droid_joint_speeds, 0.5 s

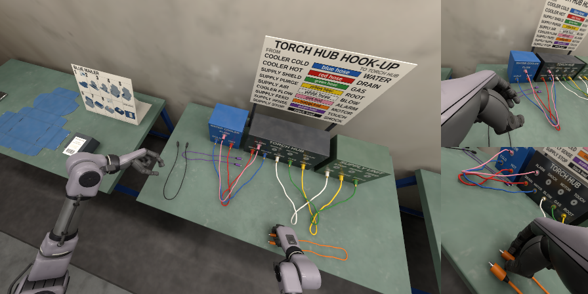R joints -49 0 117 5 -31 -2, 184 -256 15, 1 7 -100, 100 -1 1, 10, tips 15 30 126, 21 56 125, 5 54 125, -11 40 66, -27 38 59. L joints 0 42 123 76 -74 28, 420 242 278, -29 -63 -72, -95 27 14, 22, tips 15 -28 124, 22 -66 126, 5 -66 125, -11 -40 66, -27 -38 59. Torso joints 631. Base. Head 0 64. Camera 222 0 873, 44 0 -90, 0 -100 0

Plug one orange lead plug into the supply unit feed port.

[0.00, 0.00, 0.00, 0.00, 0.00, 0.00, 1.00, 0.009, 0.053, -0.031, -0.003, -0.029, -0.015, 0.000, -0.029, -0.017, 0.000, 0.000, -0.008, 0.000, 0.000, -0.009, 0.00, 0.00, 0.00, 0.00, 0.00, 0.00, 0.77, 0.000, 0.000, 0.000, 0.000, 0.000, 0.000, 0.000, 0.000, 0.000, 0.000, 0.000, 0.000, 0.000, 0.000, 0.000, 0.000, 0.000, 0.000, 0.000, 0.00, 0.00]
